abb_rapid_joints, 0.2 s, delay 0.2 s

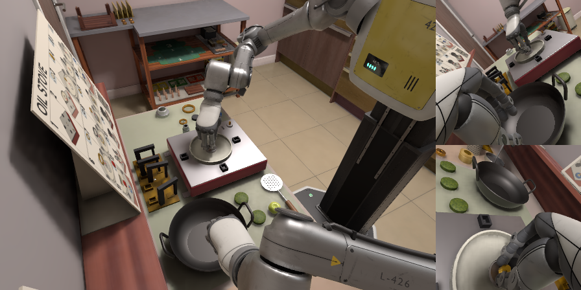R joints 19 55 -38 125 48 -60 11, 532 -231 89, 0 0 -100, 71 71 0, 9, tips 16 37 135, 26 61 136, 7 64 135, -11 47 60. L joints 55 48 -51 86 110 -62 -57, 666 141 158, 0 -20 -98, 0 98 -20, 26, tips 15 -30 134, 25 -71 135, 7 -72 135, -11 -43 71. Torso joints 793. Base. Camera 799 350 699, -32 -64 -69, -90 44 1
T_ROB_R: MoveAbsJ [18.5,55.2,-37.6,124.6,47.8,-59.5,11.3], vmax, fine, tool0;
T_ROB_R: g_MoveTo 9.3;
T_ROB_R: Set_thumb [16.3,37.2,134.9];
T_ROB_R: Set_index [26.4,61.2,135.6];
T_ROB_R: Set_middle [7.1,64.2,134.9];
T_ROB_R: Set_ring [-10.8,46.8,60.2];
T_ROB_L: MoveAbsJ [55.3,47.7,-51.1,85.6,110.1,-62.0,-56.7], vmax, fine, tool0;
T_ROB_L: g_MoveTo 25.6;
T_ROB_L: Set_thumb [15.1,-29.6,134.0];
T_ROB_L: Set_index [25.4,-71.1,135.3];
T_ROB_L: Set_middle [6.6,-71.6,135.0];
T_ROB_L: Set_ring [-11.1,-43.3,70.8];
Set_torso [793.4];
Set_base [0.0,0.0,0.0];

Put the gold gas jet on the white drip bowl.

T_ROB_R: MoveAbsJ [30.5,59.9,-42.9,115.6,83.0,-59.0,-33.3], vmax, fine, tool0;
T_ROB_R: g_MoveTo 23.8;
T_ROB_R: Set_thumb [15.2,30.6,134.4];
T_ROB_R: Set_index [25.7,71.1,134.8];
T_ROB_R: Set_middle [7.1,70.4,135.0];
T_ROB_R: Set_ring [-10.8,44.3,66.2];
T_ROB_L: g_MoveTo 26.1;
T_ROB_L: Set_thumb [15.3,-29.3,133.5];
T_ROB_L: Set_index [25.4,-71.4,135.4];
T_ROB_L: Set_middle [6.6,-71.8,135.1];
T_ROB_L: Set_ring [-11.1,-43.3,70.9];
Set_base [0.0,-0.2,0.0];
